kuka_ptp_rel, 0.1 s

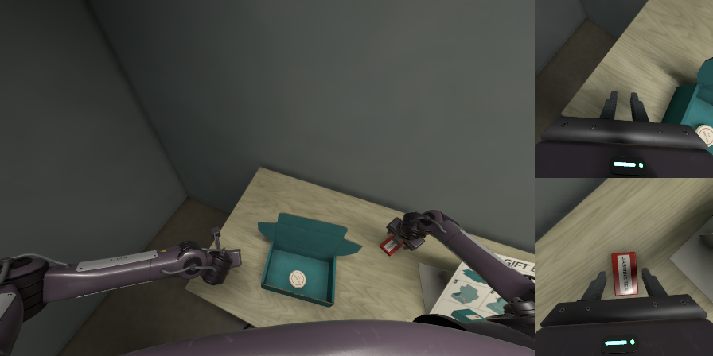R joints 5 53 -24 62 -38 -35 118, 411 -574 62, 15 -30 -94, -90 -44 0, 64. L joints 47 40 -100 104 -26 -60 121, 405 103 121, 47 1 -88, 2 -100 0, 24. Torso joints 934. Base. Camera 131 -11 861, 63 -7 -77, -11 -99 0

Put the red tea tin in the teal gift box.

R: PTP_REL {A1 0.81, A2 -1.32, A3 -1.01, A4 -2.10, A5 1.65, A6 0.45, A7 -1.49}
L: PTP_REL {A1 -0.01, A2 -0.02, A3 0.06, A4 -0.05, A5 -0.07, A6 0.04, A7 0.01}
